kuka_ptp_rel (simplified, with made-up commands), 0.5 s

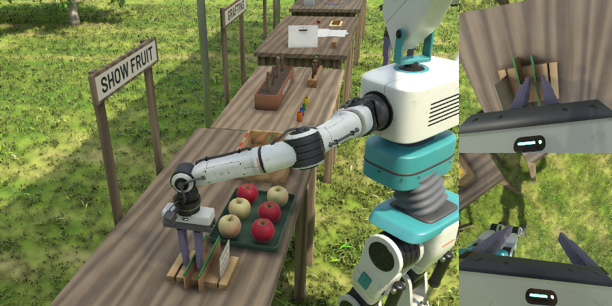R joints -10 132 27 103 -47 92 -152, 377 -341 326, 0 0 -100, 0 -100 0, 128. L joints 71 113 -93 70 105 -74 -97, 137 756 50, 0 0 -100, 78 62 0, 28. Torso joints 380. Base. Camera -846 1275 926, 74 -50 -45, -57 -82 -4

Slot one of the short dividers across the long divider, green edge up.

L: PTP_REL {A1 0.00, A2 -0.17, A3 -0.17, A4 -0.27, A5 0.14, A6 0.02, A7 -0.19}
L: GRIP(4.4)
